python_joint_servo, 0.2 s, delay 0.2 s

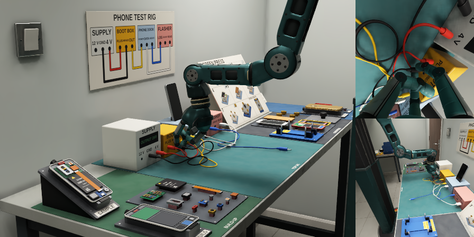R joints -12 8 79 2 -97 14, 469 71 36, 50 -1 -87, 86 -2 50, 20, tips 0 29 106, 9 5 154, -13 8 154. Torso joints 819. Base. Camera -381 1265 454, 57 -79 -22, -81 -59 -1
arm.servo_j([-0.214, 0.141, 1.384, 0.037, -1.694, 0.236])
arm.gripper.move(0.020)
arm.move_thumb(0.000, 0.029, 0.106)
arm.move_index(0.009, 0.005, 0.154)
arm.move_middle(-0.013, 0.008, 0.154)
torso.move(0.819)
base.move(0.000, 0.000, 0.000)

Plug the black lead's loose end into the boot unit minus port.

arm.servo_j([-0.177, 0.189, 1.344, 0.060, -1.754, 0.246])
arm.gripper.move(0.005)
arm.move_thumb(0.000, 0.029, 0.107)
arm.move_index(-0.006, -0.003, 0.145)
arm.move_middle(0.003, -0.002, 0.146)
